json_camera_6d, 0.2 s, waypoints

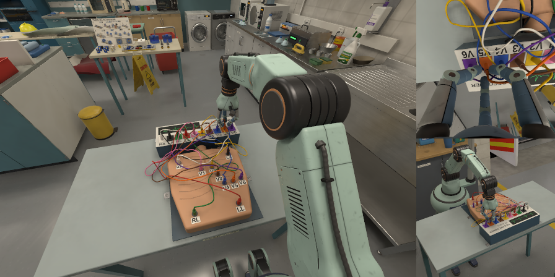R 80 -76 717, -1 70 71, -91 -29 28, 16, tips 0 -17 147, 14 7 147, -14 6 146. Base. Head -13 46. Camera 587, 0 -70 -72
{"arm": {"position": [0.080, -0.076, 0.717], "rotation": [-0.404, 0.650, -0.643, -0.915, -0.294, 0.277], "gripper": 0.016, "thumb": [0.000, -0.017, 0.147], "index": [0.014, 0.007, 0.147], "middle": [-0.014, 0.006, 0.146]}, "base": [0.000, 0.000, 0.000], "head": [-0.225, 0.799]}

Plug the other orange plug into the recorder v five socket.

{"arm": {"position": [0.076, -0.078, 0.715], "rotation": [-0.399, 0.652, -0.645, -0.917, -0.291, 0.273], "gripper": 0.005, "thumb": [0.000, -0.011, 0.146], "index": [0.008, 0.004, 0.146], "middle": [-0.009, 0.005, 0.147]}, "base": [0.000, 0.000, 0.000], "head": [-0.223, 0.799]}
